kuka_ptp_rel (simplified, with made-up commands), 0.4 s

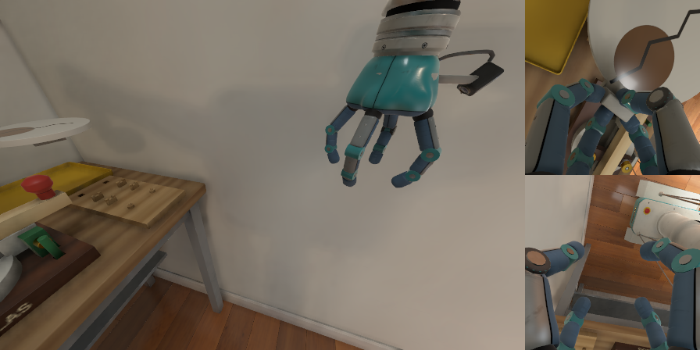R joints 81 33 -71 103 -94 90 117, 404 -62 214, 0 1 -100, -84 54 0, 71, tips 0 -42 123, 41 0 123, 0 42 123, -42 0 123. L joints 68 122 -95 103 -58 47 -36, 318 620 236, 34 -11 -93, 89 -28 35, 7, tips 0 13 122, 18 0 121, 0 -7 122, -20 0 122. Torso joints 563. Base. Head 14 31. Camera 163 22 330, 83 21 -52, 25 -97 0

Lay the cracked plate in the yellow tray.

R: PTP_REL {A1 0.10, A2 -0.23, A3 -0.02, A4 -0.15, A5 0.00, A6 0.04, A7 0.10}
R: GRIP(70.8)
L: PTP_REL {A1 -0.02, A2 0.18, A3 -0.06, A4 0.07, A5 0.13, A6 -0.01, A7 -0.20}
L: GRIP(0.0)
SET_base({forward 1.9, left 2.7, turn_left -2.96})
